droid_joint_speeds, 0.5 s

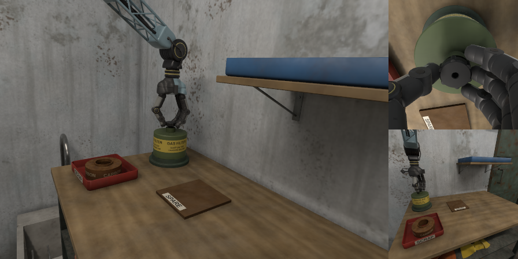R joints -22 56 -14 68 14 58 22, 877 204 169, -1 0 -100, 96 -28 -1, 38, tips 0 -29 176, 30 23 177, 0 32 179, -30 24 177. Torso joints 591. Camera 360 -614 379, 60 76 -24, 79 -61 6

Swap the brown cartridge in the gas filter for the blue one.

[-0.15, 0.04, -0.27, -0.01, 0.27, 0.04, 1.19, 0.86, 0.000, 0.038, -0.018, 0.000, -0.022, -0.007, 0.000, -0.025, -0.009, 0.000, -0.022, -0.007, 0.000]
